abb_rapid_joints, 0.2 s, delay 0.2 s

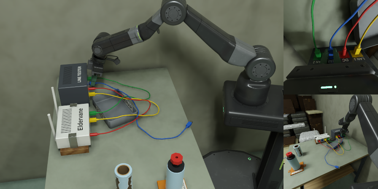R joints -4 66 48 6 50 -18, 805 8 57, 28 11 -95, -33 94 1, 14. Torso joints 481. Base. Camera 344 1195 939, 14 -78 -61, -98 -18 0
MoveAbsJ [-4.1,65.6,47.6,6.4,50.1,-18.5], vmax, fine, tool0;
g_MoveTo 13.8;
Set_torso [480.5];
Set_base [0.0,0.0,0.0];

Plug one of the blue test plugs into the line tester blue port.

MoveAbsJ [-4.4,66.7,45.5,6.4,50.0,-18.2], vmax, fine, tool0;
g_MoveTo 0.0;
Set_base [0.2,0.1,0.0];
